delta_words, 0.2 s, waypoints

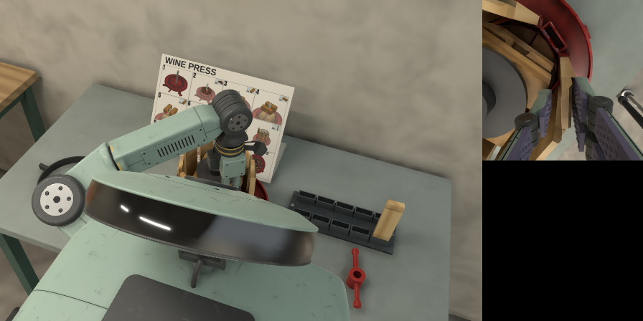R 15 842 710, 0 100 0, 29 0 -96, 21. Base. Camera 1068, 4 72 69, 100 -6 0

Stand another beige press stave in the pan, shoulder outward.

R up 3 B500500500
